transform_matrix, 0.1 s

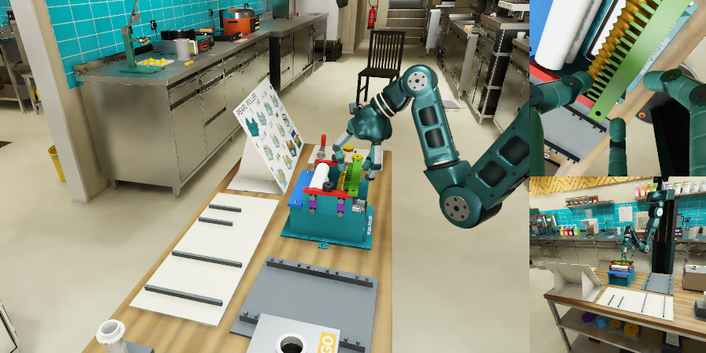R 456 -34 187, 15 5 -99, -88 -45 -16, 57, tips 0 -36 152, 32 19 153, -33 19 152. Base. Camera 69 715 603, 60 -65 -47, -74 -67 -3
matrix: 0.456 -0.877 0.152 0.456 -0.889 -0.455 0.046 -0.034 0.029 -0.157 -0.987 0.187; gripper: 0.057; thumb: 0.000 -0.036 0.152; index: 0.032 0.019 0.153; middle: -0.033 0.019 0.152
base: 0.000 0.000 0.000

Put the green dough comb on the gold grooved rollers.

matrix: 0.517 -0.797 0.313 0.456 -0.843 -0.538 0.021 -0.049 0.152 -0.274 -0.950 0.196; gripper: 0.035; thumb: 0.000 -0.024 0.152; index: 0.021 0.013 0.153; middle: -0.023 0.013 0.152
